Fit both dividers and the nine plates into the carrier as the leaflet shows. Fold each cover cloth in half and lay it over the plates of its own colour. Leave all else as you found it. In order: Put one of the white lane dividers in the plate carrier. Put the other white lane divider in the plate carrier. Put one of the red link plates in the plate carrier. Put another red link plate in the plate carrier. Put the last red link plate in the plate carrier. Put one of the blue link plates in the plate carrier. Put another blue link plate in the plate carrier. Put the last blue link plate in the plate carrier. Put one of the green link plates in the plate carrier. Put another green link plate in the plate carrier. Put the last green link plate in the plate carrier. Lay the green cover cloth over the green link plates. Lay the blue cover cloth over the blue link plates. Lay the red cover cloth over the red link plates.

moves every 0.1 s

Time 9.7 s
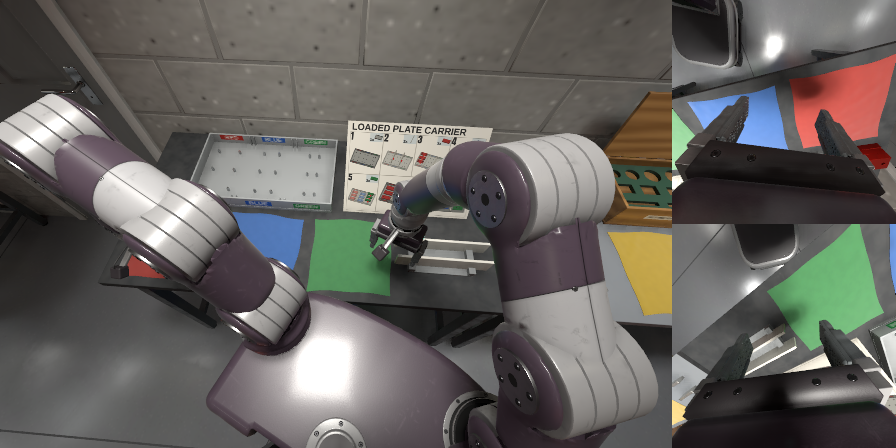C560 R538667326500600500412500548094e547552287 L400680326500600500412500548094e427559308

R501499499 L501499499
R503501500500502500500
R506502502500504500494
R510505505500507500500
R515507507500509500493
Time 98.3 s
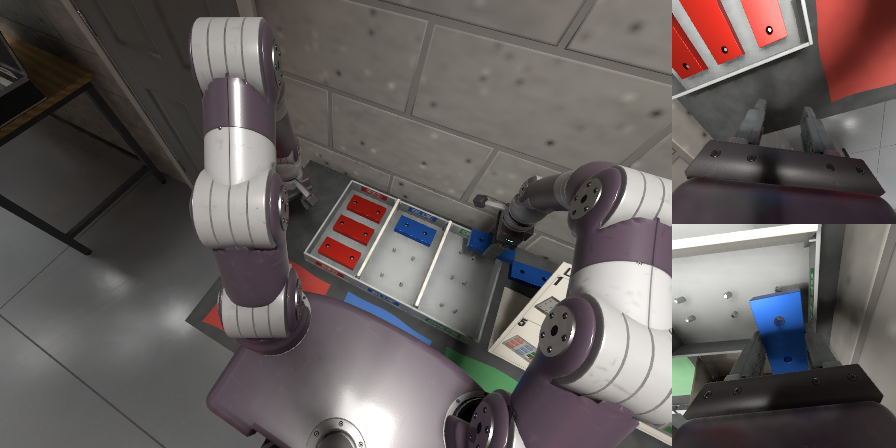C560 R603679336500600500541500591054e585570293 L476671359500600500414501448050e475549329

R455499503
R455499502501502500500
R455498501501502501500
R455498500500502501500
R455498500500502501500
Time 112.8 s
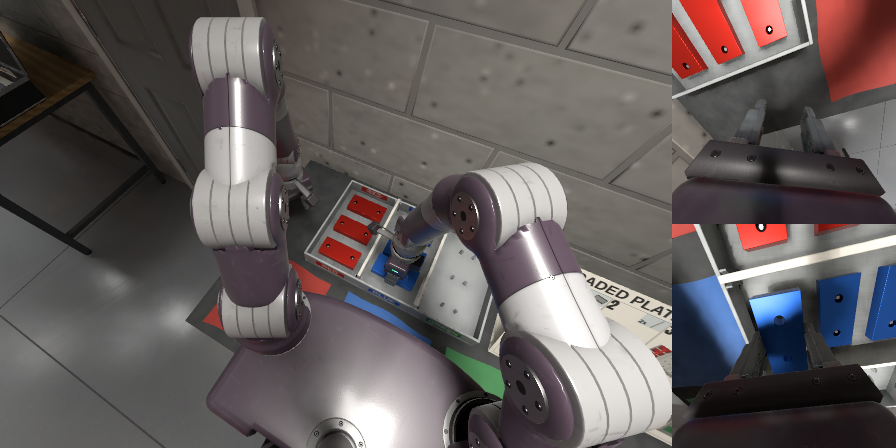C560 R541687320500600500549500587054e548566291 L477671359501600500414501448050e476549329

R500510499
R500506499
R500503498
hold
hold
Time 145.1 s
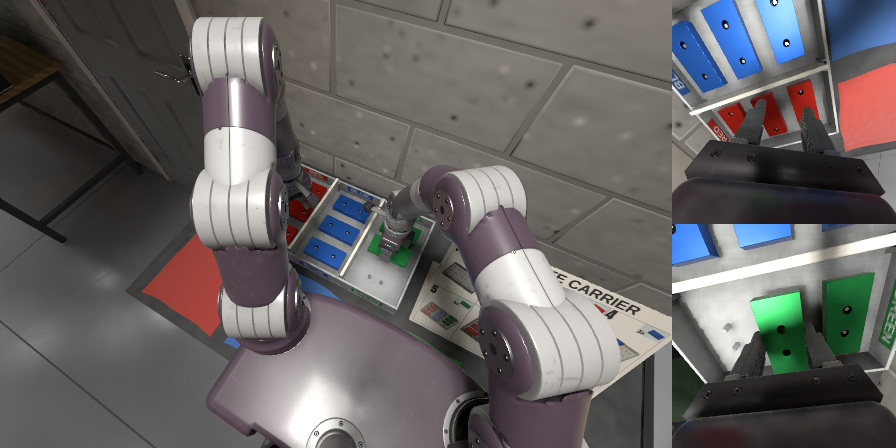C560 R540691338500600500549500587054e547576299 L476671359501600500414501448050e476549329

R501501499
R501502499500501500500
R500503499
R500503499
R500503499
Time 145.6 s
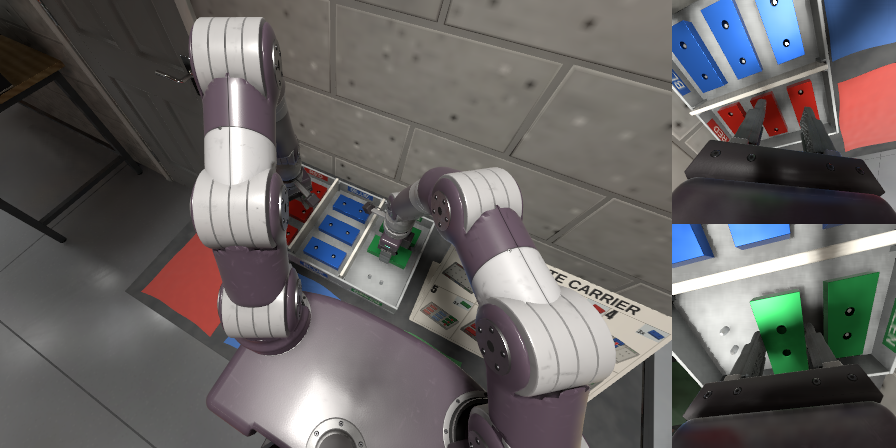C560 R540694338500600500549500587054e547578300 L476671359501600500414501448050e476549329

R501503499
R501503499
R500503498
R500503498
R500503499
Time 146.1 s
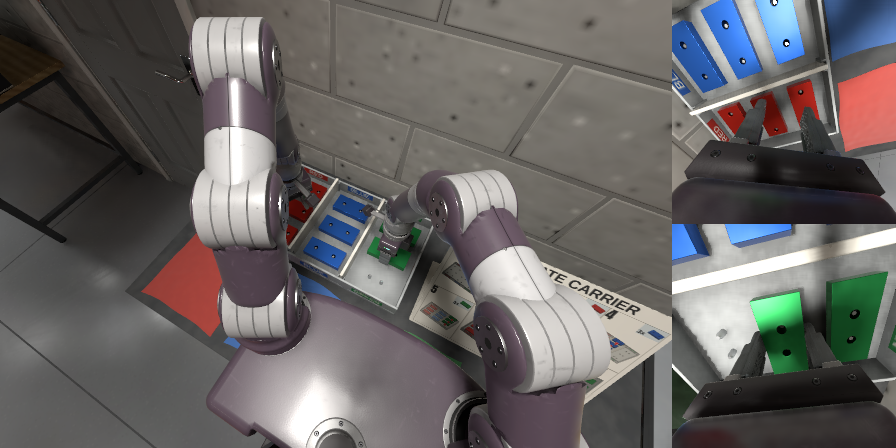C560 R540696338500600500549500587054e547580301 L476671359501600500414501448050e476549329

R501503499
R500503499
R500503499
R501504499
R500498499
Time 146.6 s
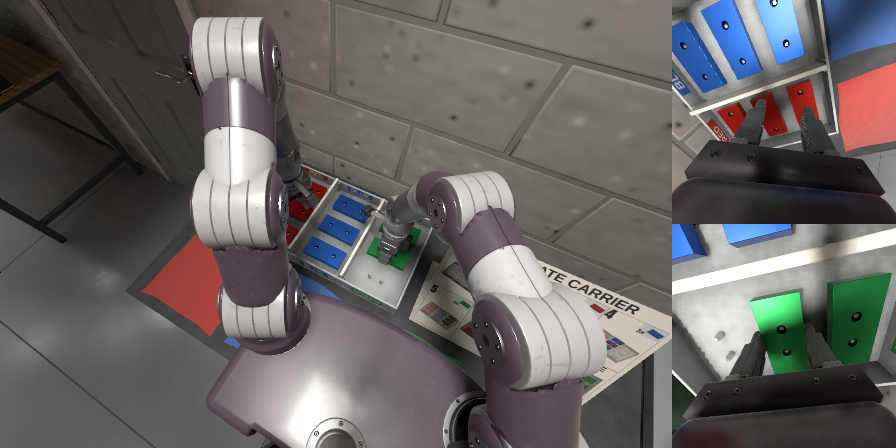C560 R540697339500600499549501587054e547582302 L477671359501600501414501448050e476549330

hold
hold
hold
R501498498
hold
R501499499500500500514
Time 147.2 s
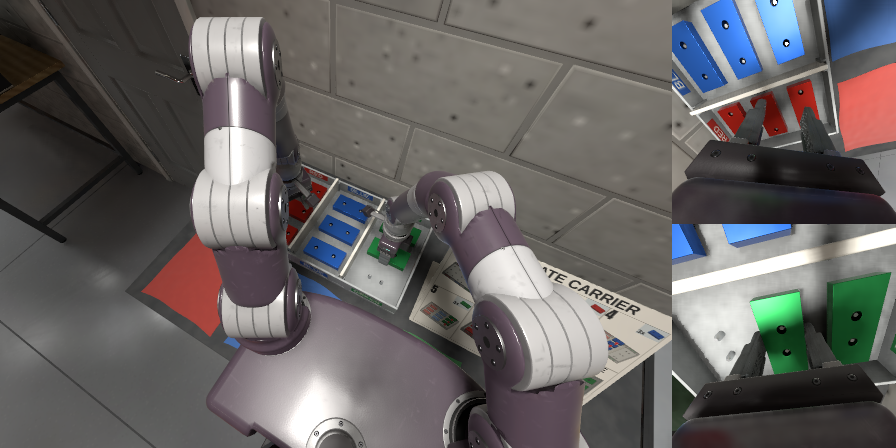C560 R540697339500600500549500587054e547581301 L476670359501600500414501448050e476549329

R500499499500500500509
hold
hold
R501500498
hold
hold
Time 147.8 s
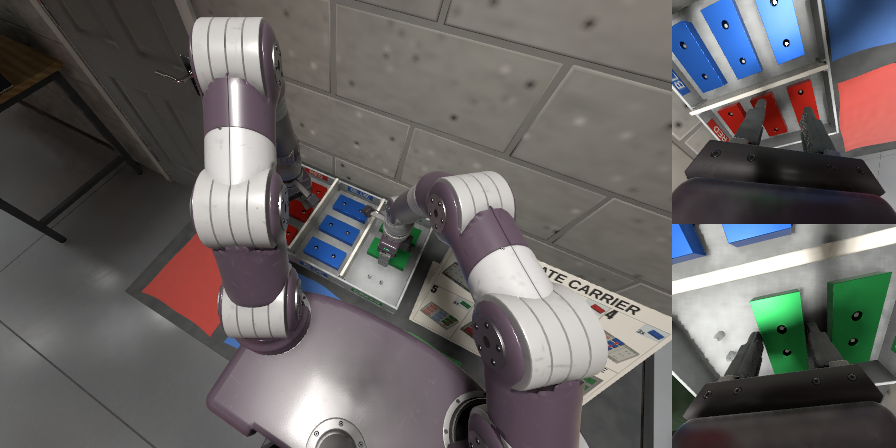C560 R540697338500600500549500587063e547581301 L477671359501600500414501448050e476549329

hold
R500494499
R500488499
R500482499
R501478500
R504473503
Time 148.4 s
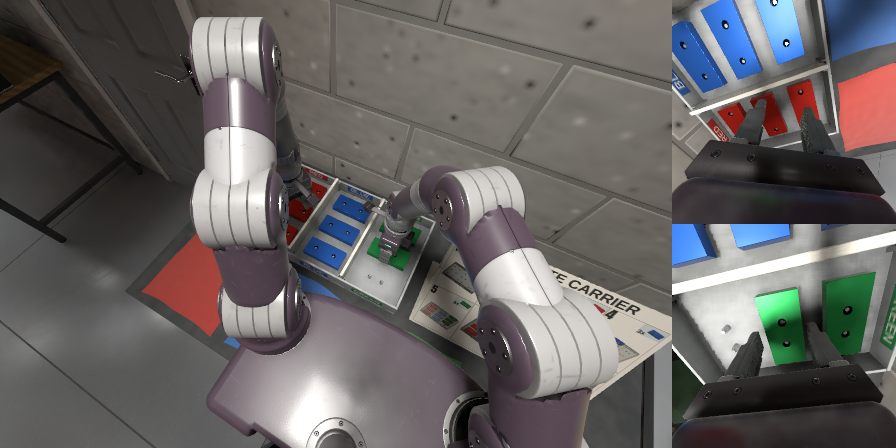C560 R540692338500600500549500587063e548576299 L477671359501600500414501448050e476549329

R509472509500500500505
R519481518
R528492527500500500504
R535498530
R537498527
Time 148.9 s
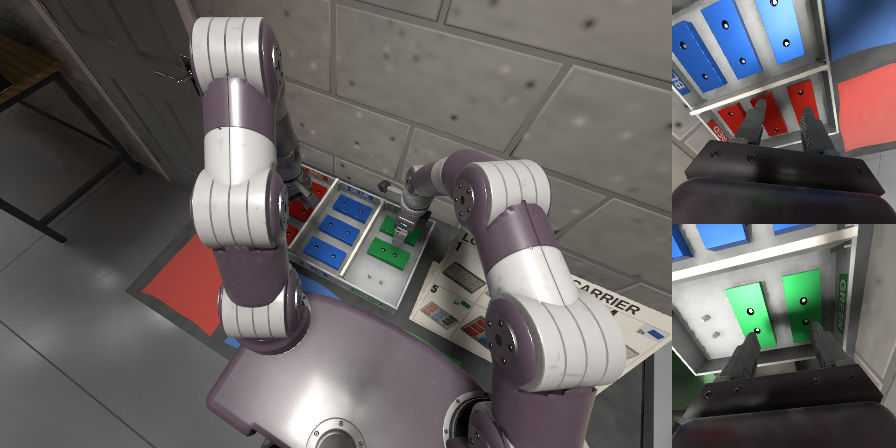C560 R551683349500600500549500587072e555575302 L477671359501600501414501448050e476549329

R541498518
R544499507
R545500495501501500500
R544499486501501500503
R543499480500502499500
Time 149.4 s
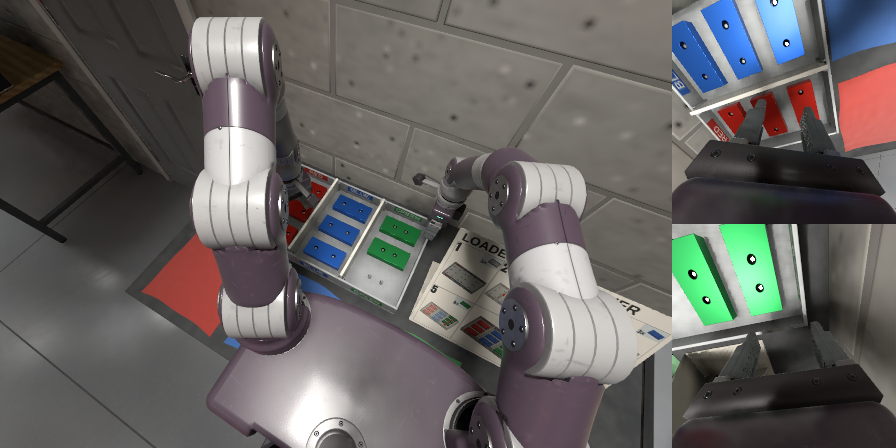C560 R573683352499600500550500587072e568577302 L476671359501600500414501448050e476549329

R542500477500502499500
R542500476
R542499476500501500500
R541499476500502500500
R541500476
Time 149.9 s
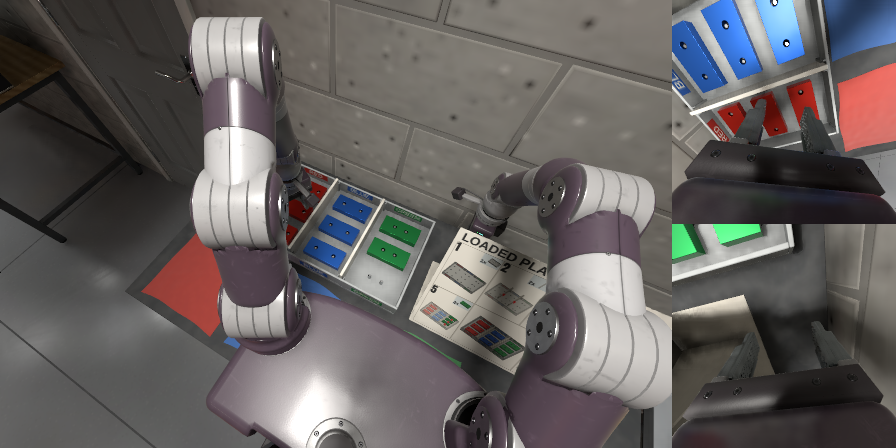C560 R593683342499600501552500585075e581573296 L476671359501600500414501448050e475549329

R541500476499502499500
R541500476499502499500
R541500476500502499500
R542499477500502499500
R542499477
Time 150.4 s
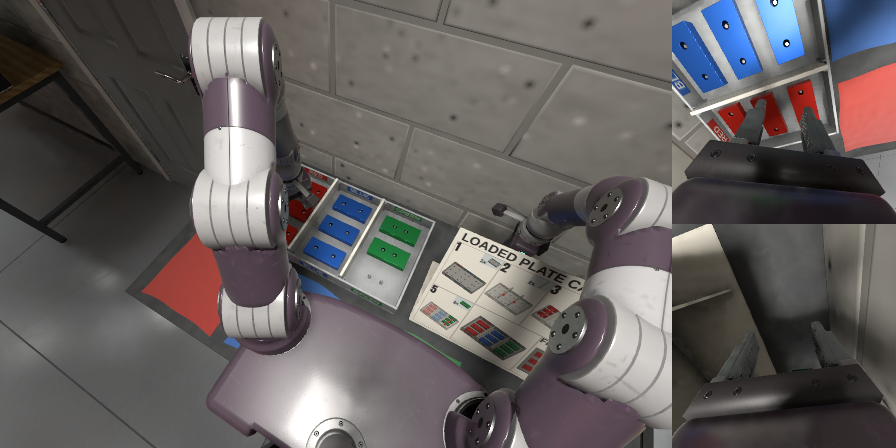C560 R615683330499600501555500583075e594573289 L476671359501600500414501448050e475549329

R542500477500502500500
R541500476
R541500476499502499500
R541499477
R541499477500502499500
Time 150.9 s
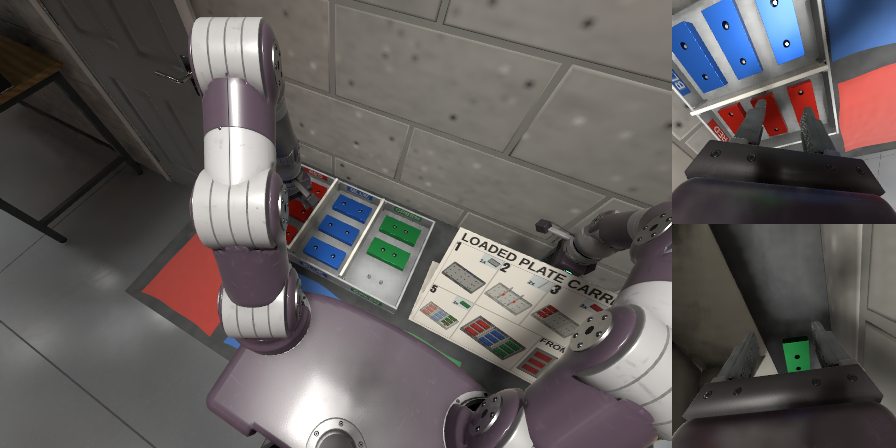C560 R639683317499600500558500582075e606576282 L476670359501600501414501448050e475549329

R541500477
R540501477500502499500
R536505480
R528511483
R517516490500501499500
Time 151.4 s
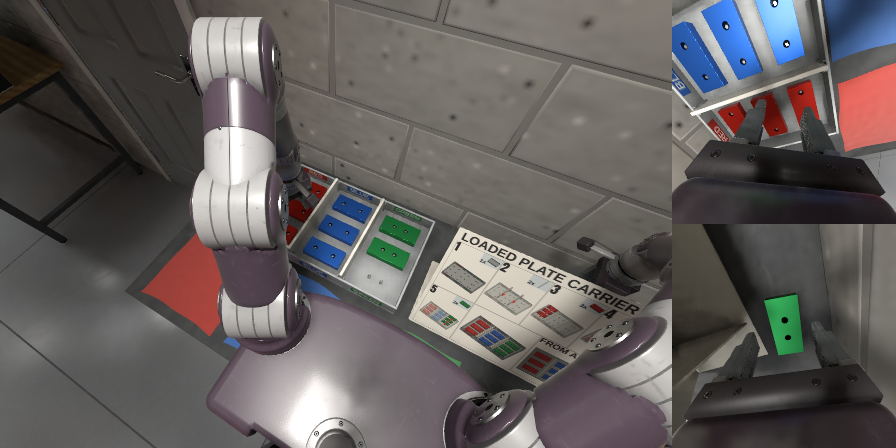C560 R658686306499600501560500580075e617582275 L476670359501600501414501448050e475549329

R507520496
R501522499
R499522499
R499519500
R499516500500500500500
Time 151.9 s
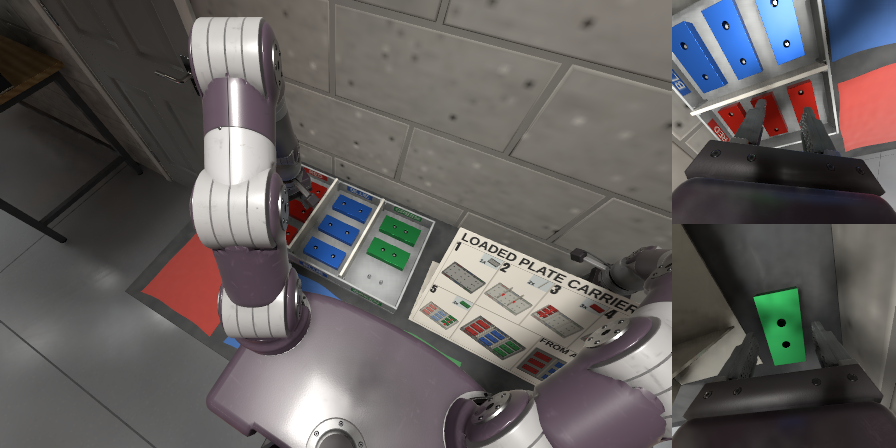C560 R660696305500600501561500580075e620592276 L476670359500600501414501448050e475549329

R500512500
R500508499
R499503499
hold
hold
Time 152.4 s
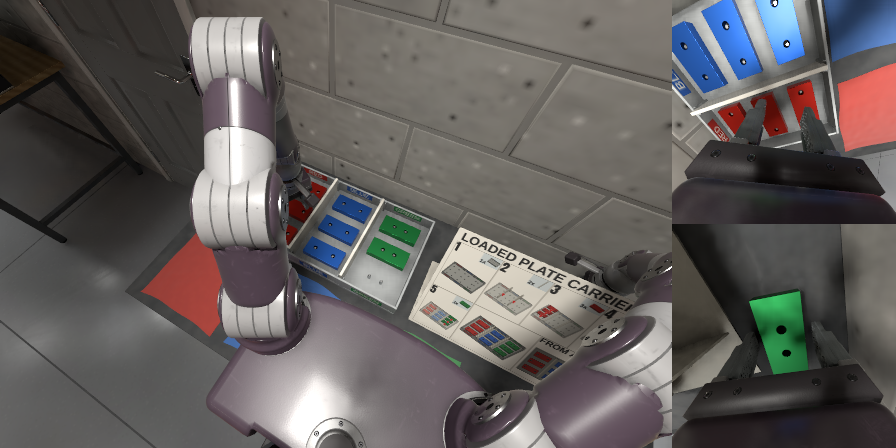C560 R660701305500600500561500580075e620595276 L476670359500600501414501448050e475549329

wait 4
R499499500
hold
hold
hold
R499499499500500500460
R499499499500500500460
R499499499500500500460
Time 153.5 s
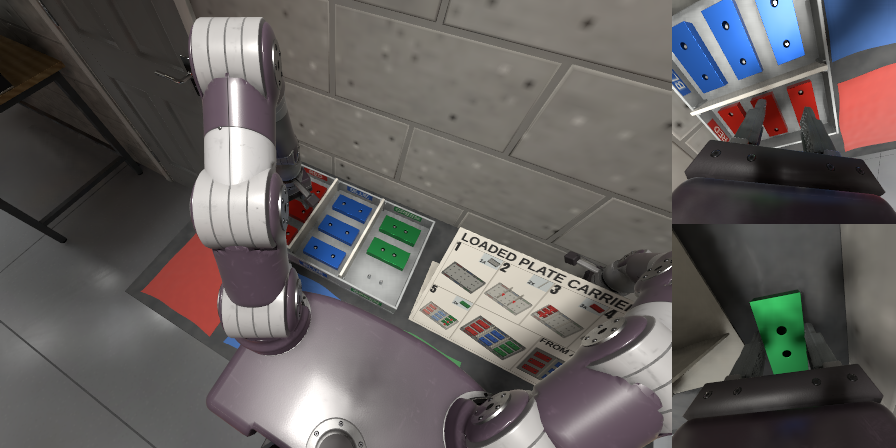C560 R660701306500600500561500580054e620595276 L476670359500600501414501448050e475549329

R500499500500500500490
R500499500500500500490
R500499500500500500490
hold
hold
R499499499
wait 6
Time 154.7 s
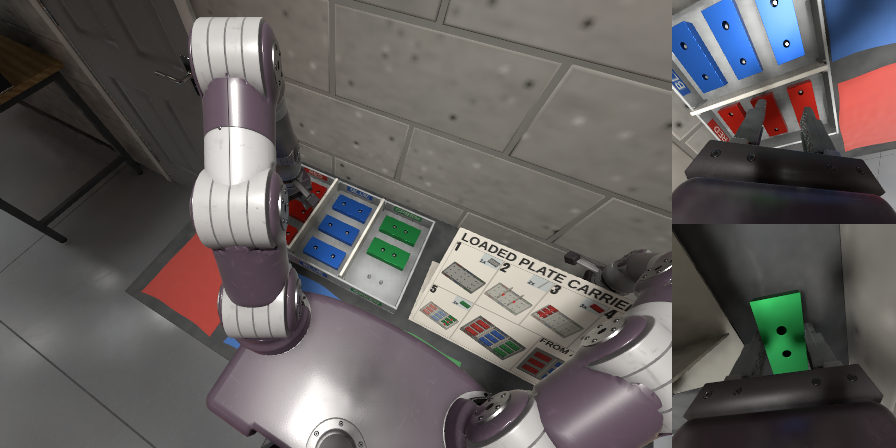C560 R660701306500600500561500580054e620595276 L476670359500600501414501448050e475549329

R499495498
R499489498
R500482499
R499477500
R499470500
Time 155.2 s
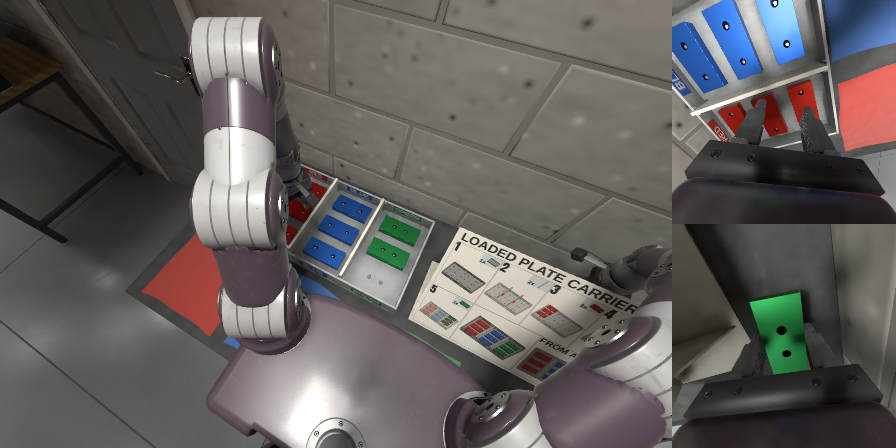C560 R660694305500600500561500580054e619590276 L476670359500600501414501448050e475549329

R497466500
R491468504500499500500
R481474509500498500500
R471484515500497500500
R463492520500497500500
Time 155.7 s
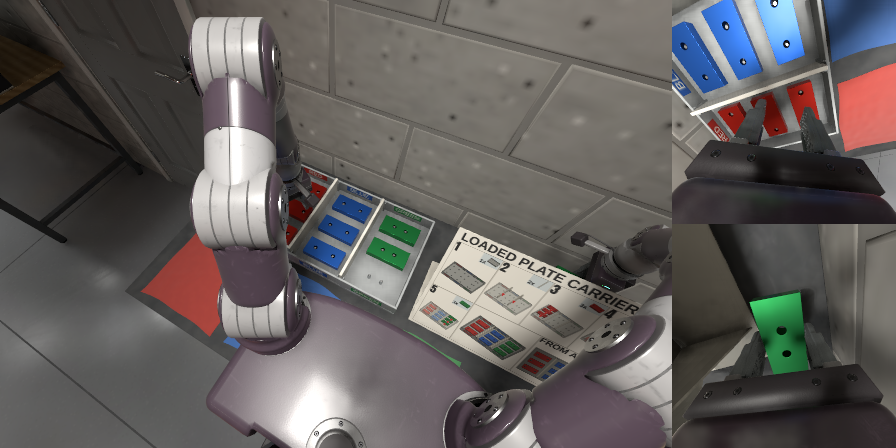C560 R651682310500600501558499581054e613578277 L476670359500600501414501448050e475549329

R460497522500497500500
R459498522500497500500
R459498521500497501500
R459498521500497501500
R460497521500497500500
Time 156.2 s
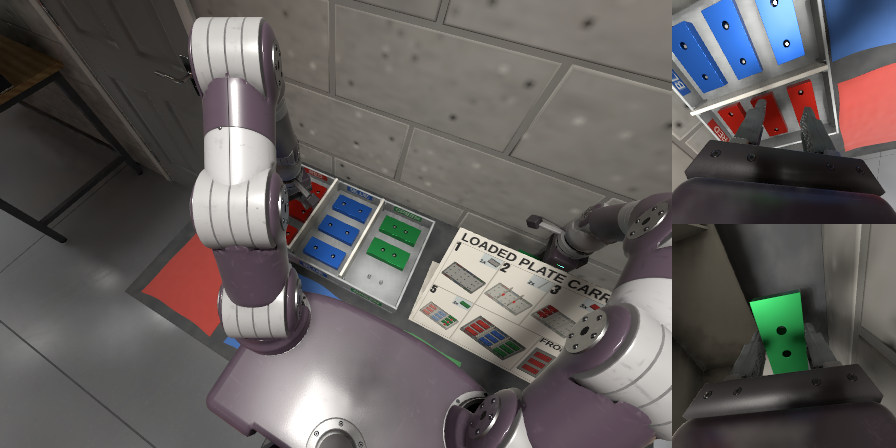C560 R630682322500600500554500584054e602573284 L476670359500600501414501448050e475549329

R460498521500497500500
R460498521
R459498520500498501500
R459498520
R460498521
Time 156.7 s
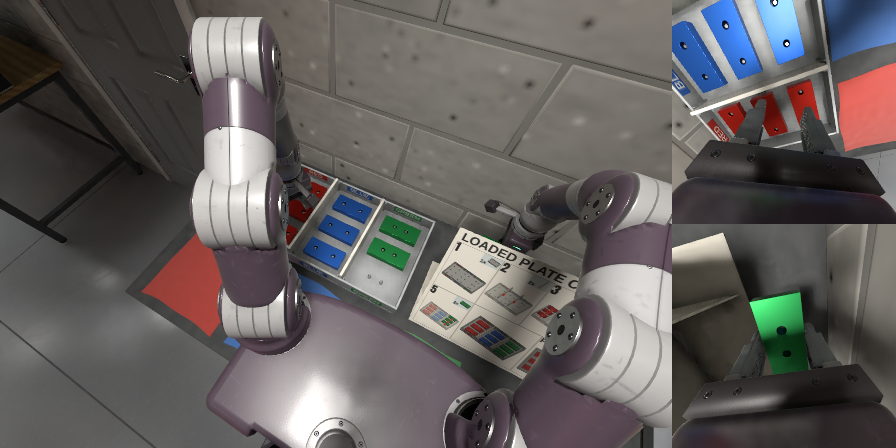C560 R609682333500600499551500586054e590572291 L476670359500600501414501448050e475549329

R460499521
R460499521501499500500
R460499520
R460498520
R460498520
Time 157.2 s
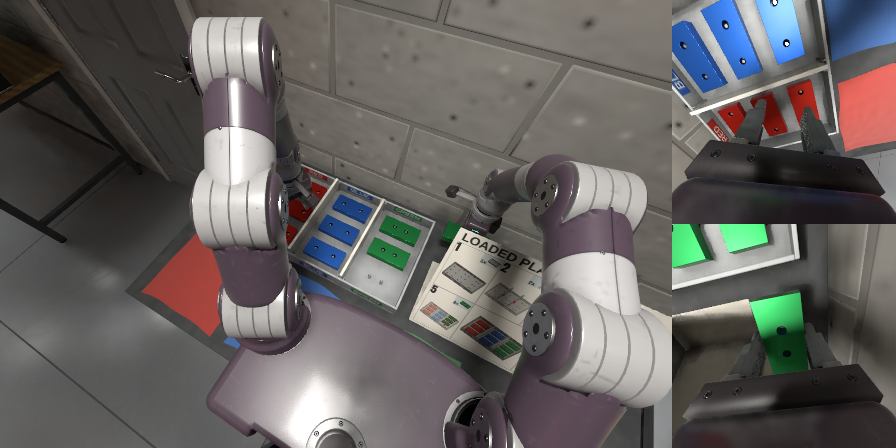C560 R588682344501600500550500586054e577573297 L476671359500600501414501448050e475549329

R460498521
R460499521501499501500
R460498520
R459499515500499500500
R457498510500499500500
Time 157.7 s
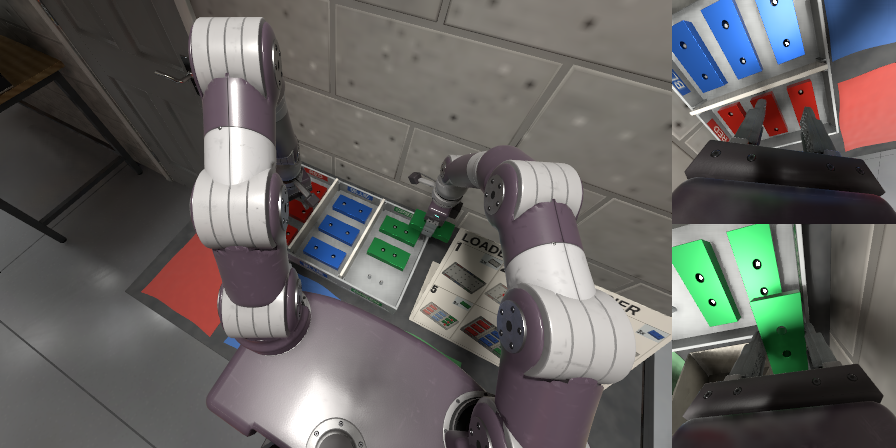C560 R567682354501600499549500587054e565577302 L476671359500600500414501448050e475549329

R457498500
R458498490
R463499478
R468498470
R472498465
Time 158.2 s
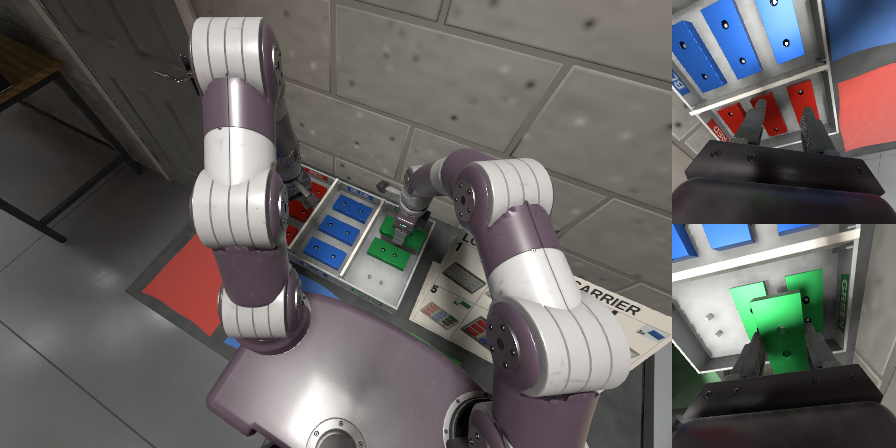C560 R547682345501600500549499587054e553573300 L476671359501600500414501448050e476549329

R474498462
R475498461
R475499461
R475499462
R477501464
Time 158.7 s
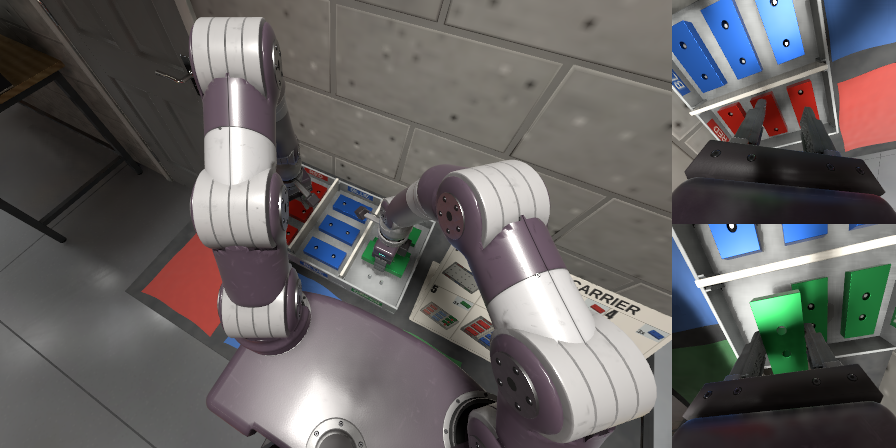C560 R533682326501600500549499587054e544565291 L477671359501600500414501448050e476549329

R483508472
R490515483
R496517491
R499514496
R500510497
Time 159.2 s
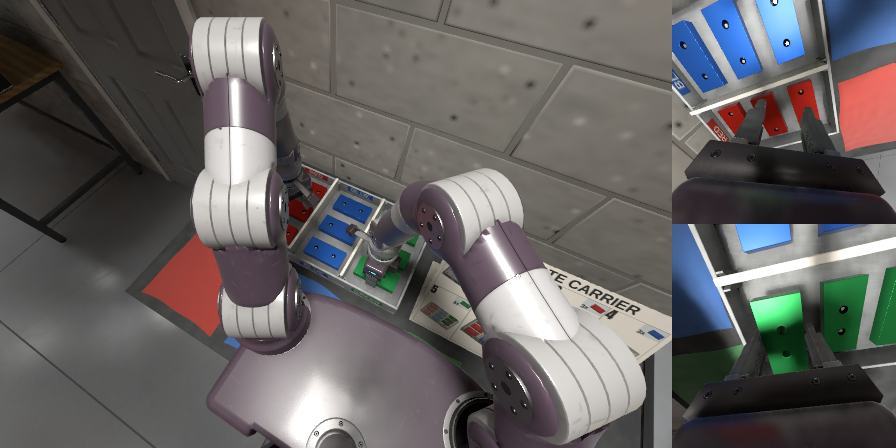C560 R529690319501600499549500587054e539569291 L477671359501600500414501448050e476549329

R500506498
R500502499
R500500499
hold
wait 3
R501498499
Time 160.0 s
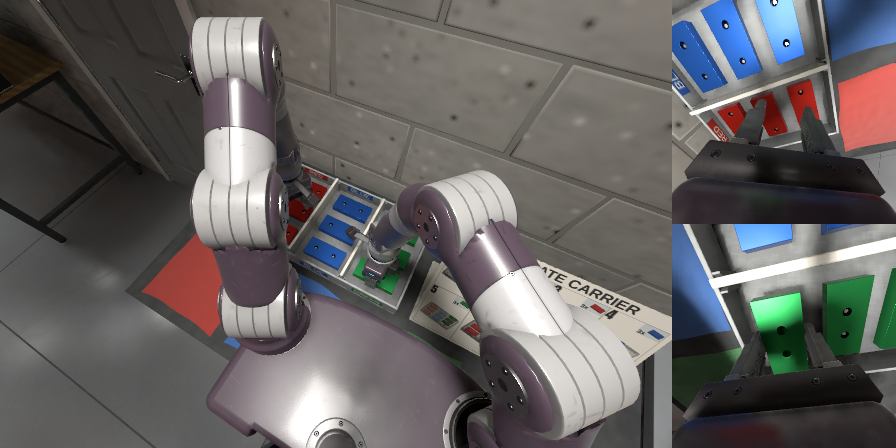C560 R529691319501600500549500587054e539571292 L477671359501600500414501448050e476549329

R502498499
hold
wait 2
R501499498
R501501498
R502503498501500501500
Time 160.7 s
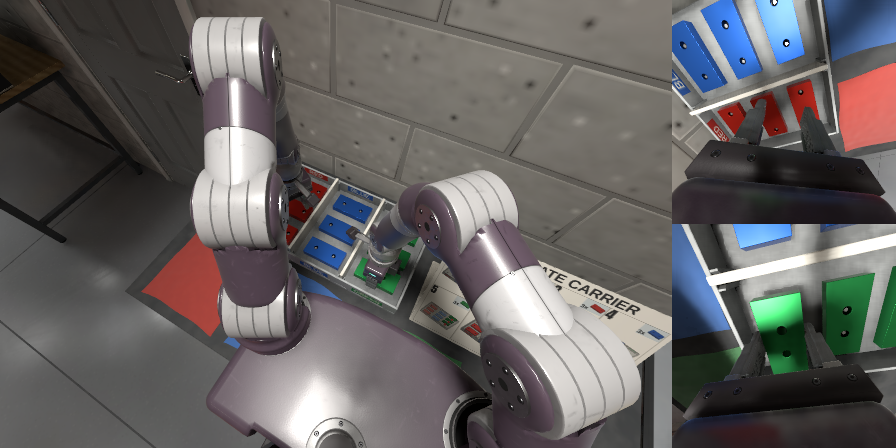C560 R530692319501600500549500587054e539571292 L477671359501600500414501448050e476549329

R501504499
R501504499
R500504499
R500504498
R500504498
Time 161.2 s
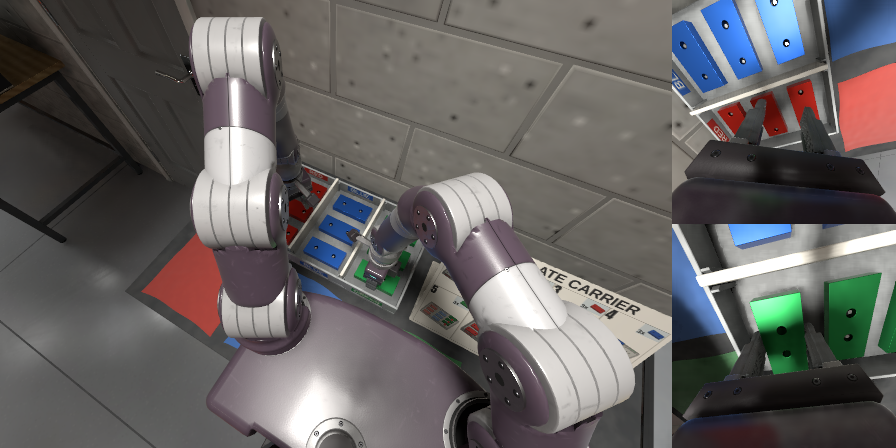C560 R530695319500600500549500587054e539573293 L477671359501600500414501448050e476549329

R501504498
R501504499
R501504499
R501504499
R500504498
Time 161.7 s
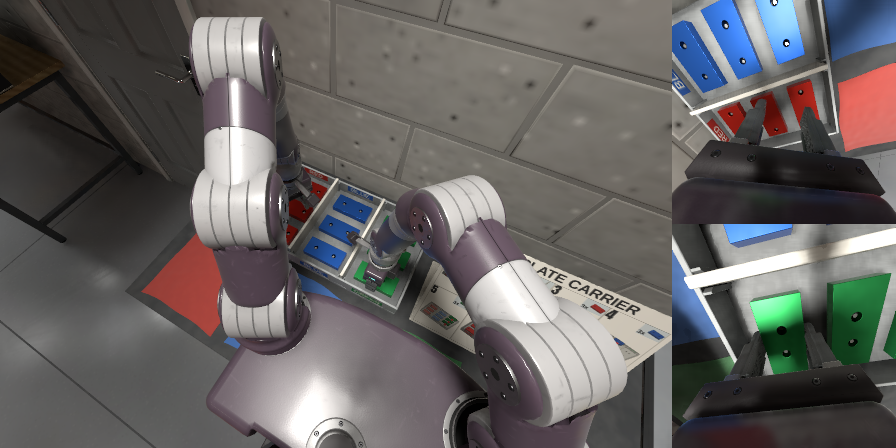C560 R530698319500600501549500587054e539576294 L477671359501600500414501448050e476549329

R500504498
R501498499
hold
hold
hold
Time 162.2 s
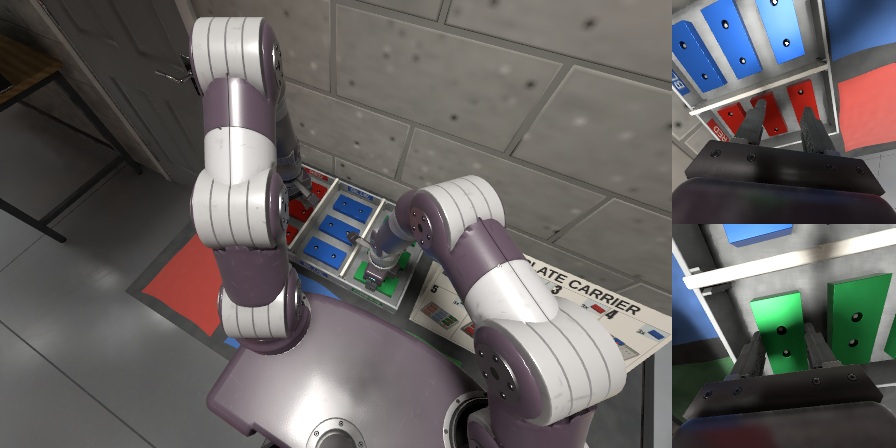C560 R530698320500600500549500587054e539576294 L477671359501600500414501448050e476549329

hold
hold
R500499498500500500514
R500499498500500500509
hold
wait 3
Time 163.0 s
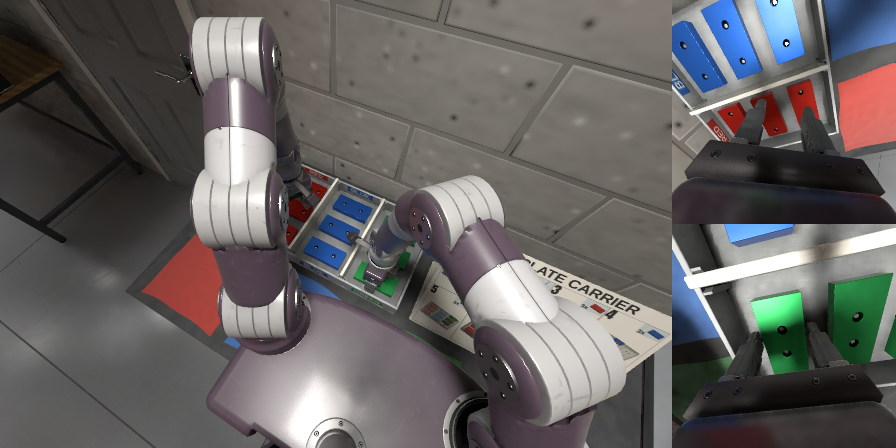C560 R530698319500600500549500587063e539576294 L477671359501600500414501448050e476549329

R501496499
R501492499
R501487499
R500484499
R500479499
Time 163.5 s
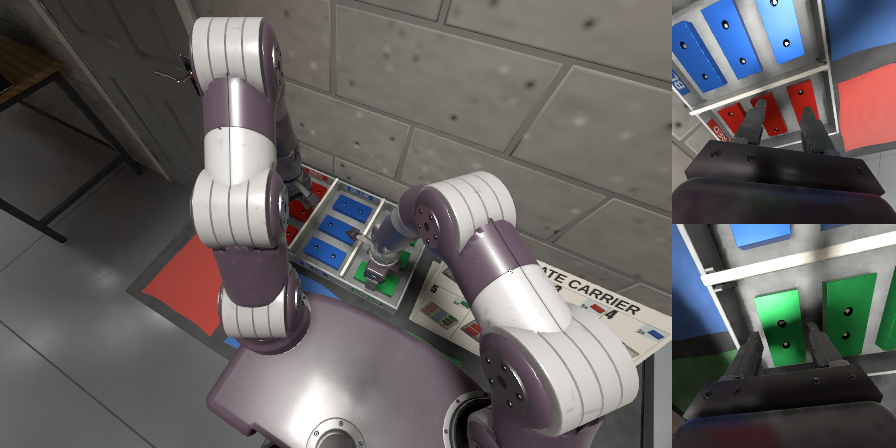C560 R530692319500600500549500587063e540572293 L477671359501600500414501448050e476549329

R500477499
R500478500
R501482499
R501486499
R501490498
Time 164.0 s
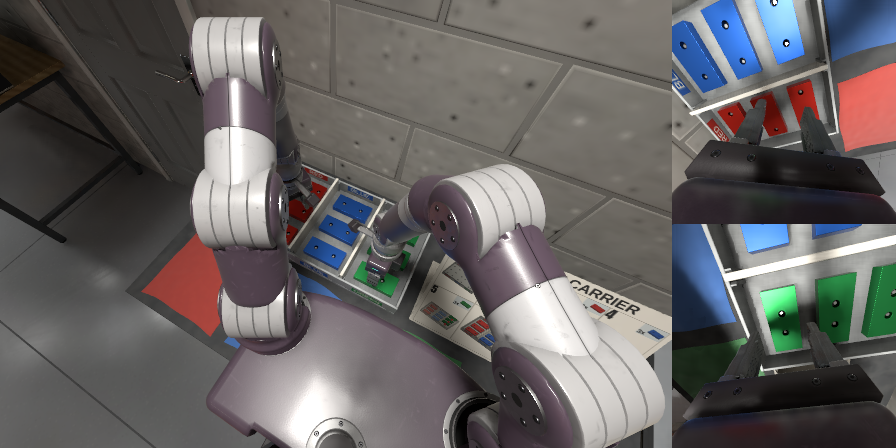C560 R530683320500600500549500587063e541564288 L477671359501600500414501448050e476549329

R500494499
hold
hold
hold
B498500498
B490500493
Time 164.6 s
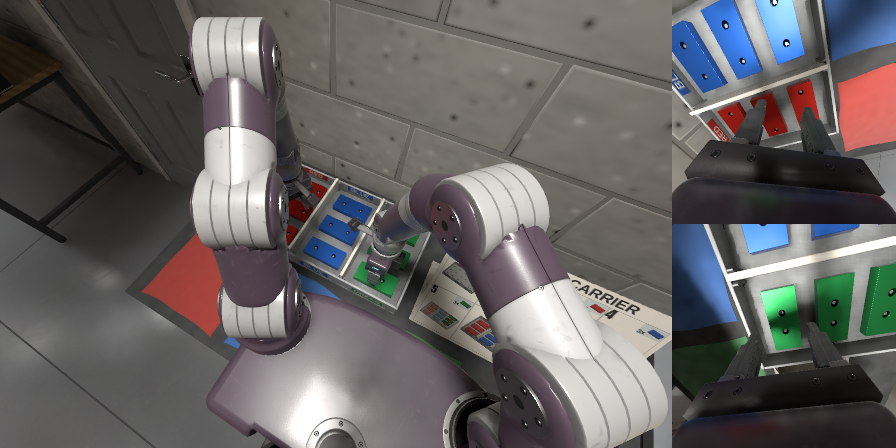C560 R530682319500600500549500587063e541563288 L477671359501600500414501448050e476549329

B479500486
B469501479
B459502472
B450502466
B443502461
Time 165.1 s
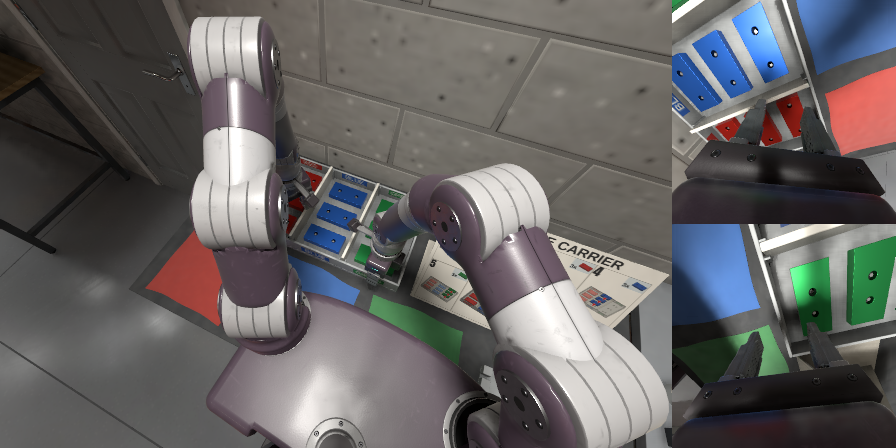C560 R530682319500600500549500587063e540563287 L476670359501600500414501448050e475549328

B437503457
B433504454
B431504452
B431504452
B433503454
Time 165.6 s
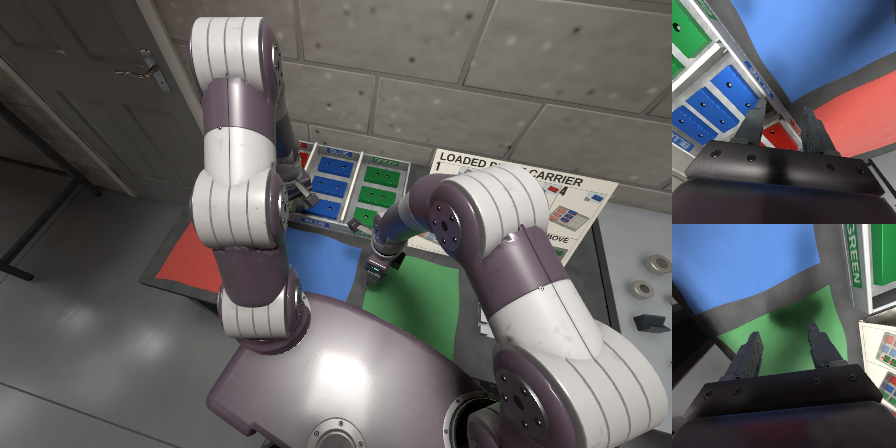C560 R530682320500600500549500587063e540563284 L476670359500600501414501448050e475549327

B436503456
B442503460
B449503465
B457502470
B466501477
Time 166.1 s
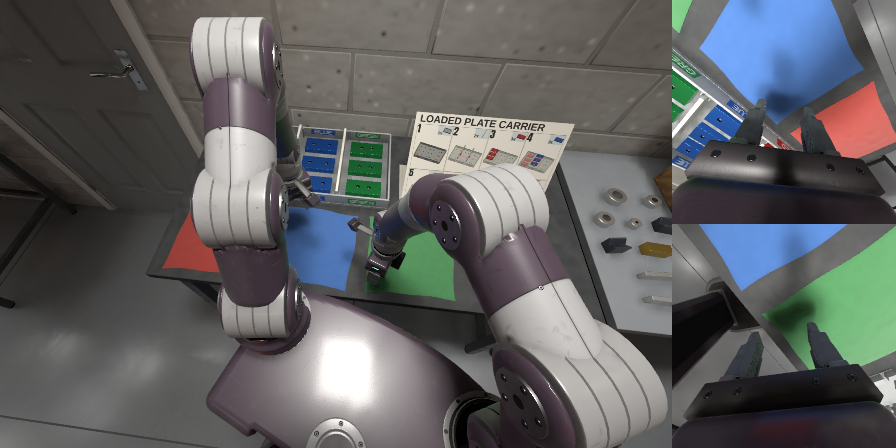C560 R530682320500600501549500587063e541563287 L477670360501600501414501448050e476549329

B477500484
B488500492
hold
hold
hold
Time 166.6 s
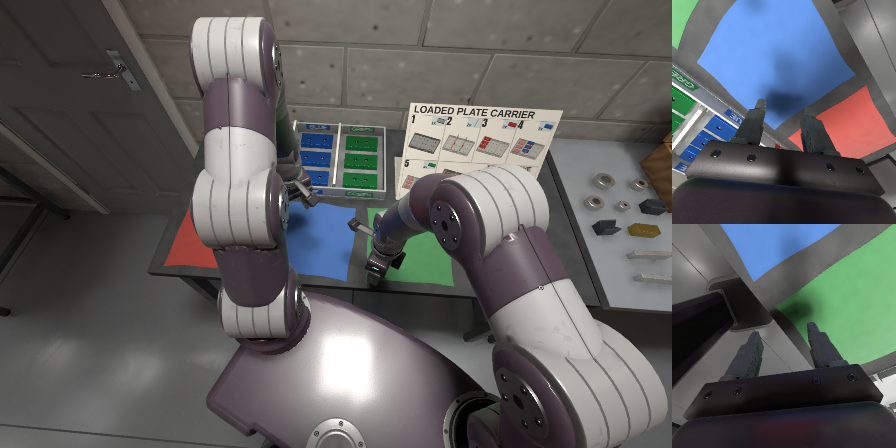C560 R530682320500600500549500587063e541563288 L477671359501600501414501448050e476549329

hold
hold
R501499498500498500500 L504499498500501500500
R503500499500495500500 L509501501500502500500
R505501501500491500500 L514503503500503500500
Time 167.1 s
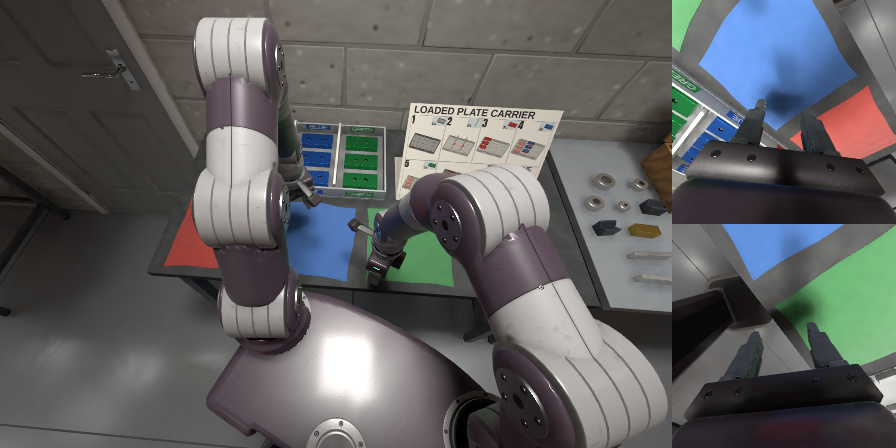C560 R531682320500600500546500589063e542563288 L478671360501600500414501450050e477549330

R506502500500488500497 L519504503500503500500
R507502500500486500500 L524505503500504500500
R508502500501484500500 L528505504501505500500
R508502501501482500500 L529505505501506500500
R508503501500482500500 L529506505500506499500
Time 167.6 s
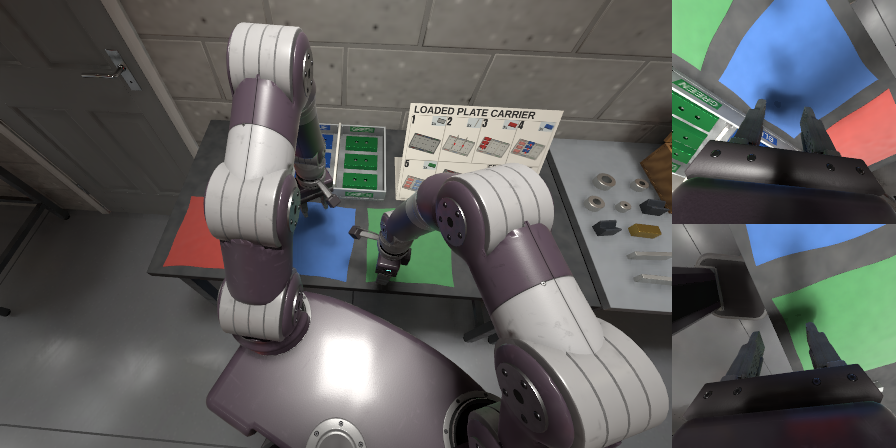C560 R534683321499600500520500598060e543564289 L491674362500600501410500457050e485552332

R509503501500482500500 L529506505500506499500
R509502501500482500497 L530506505500506500500
R509502500500482499500 L530506504500506500500
R509503500500482499500 L530506504500506499500
R508503500501482500500 L530506505501506499500
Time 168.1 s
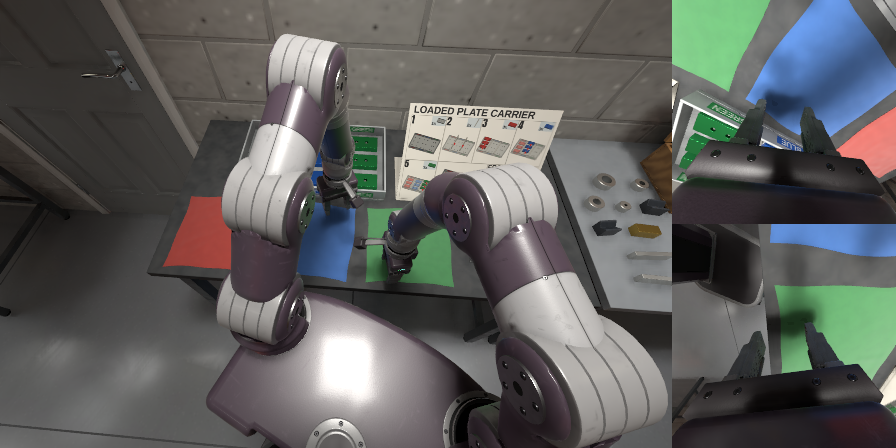C560 R538685322500600500487500599057e546566291 L506678365500600500406500467050e495557335

R508503500501483500500 L529506505501506499500
R509502500500483500500 L529506505500505500500
R509502501500482500496 L530505505500505500497
R508502501500482500500 L530506505500506499497
R508503501500482499500 L529506505501506499500
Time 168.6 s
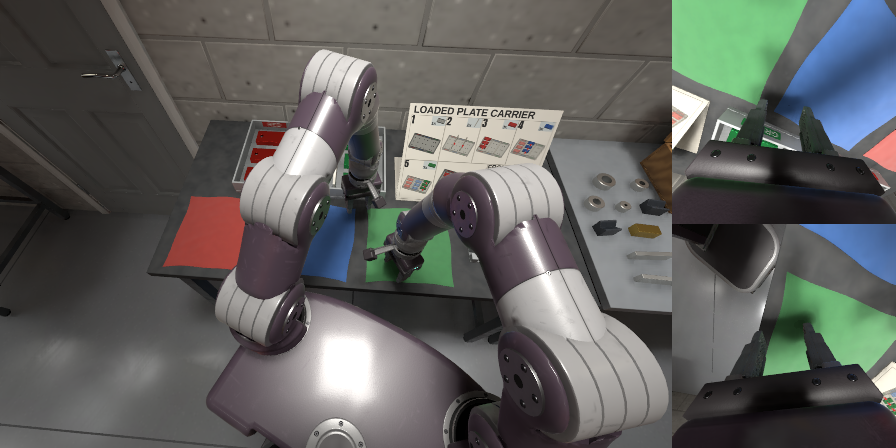C560 R542687322499600500455500589053e548567292 L522682368500600500403500477047e505563336

R508502501500482499500 L529506505501506499500
R508502501501482500500 L529506505500506500500
R508503501501482500500 L529506505500506500500
R509503501500482500497 L530506505500506499500
R509503501500483500500 L530506505501506499500
